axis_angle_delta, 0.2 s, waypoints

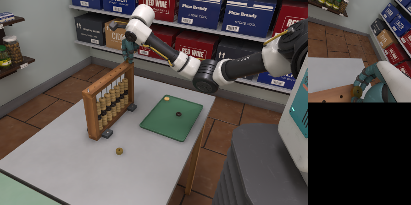R 507 -543 229, 1 2 -100, 49 -87 -1, 18, tips 15 30 124, 24 63 125, 6 62 125, -10 41 58, -22 41 53. Base. Camera 340 381 650, 4 -82 -57, -100 -8 4

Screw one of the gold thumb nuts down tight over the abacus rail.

position: 0.1 0.2 0.0; rotation: -0.01 0.04 -1.00 28.0; gripper: 0.3; thumb: 0.1 0.8 -0.2; index: -0.1 -0.4 -0.1; middle: 0.0 -0.3 -0.1; ring: 0.0 0.0 -0.1; little: 0.0 0.0 0.0
base: 0.0 0.0 0.0
